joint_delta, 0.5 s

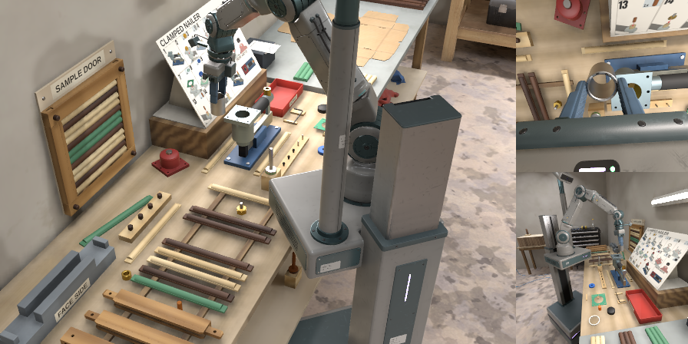R joints -60 27 -37 105 24 50 -36, 486 266 247, 6 7 -100, 74 -67 0, 42. Torso joints 532. Base. Camera -1114 654 1179, 77 -24 -59, -31 -95 -1

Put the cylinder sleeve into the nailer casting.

R561479485565513464398490 T501 B500500500
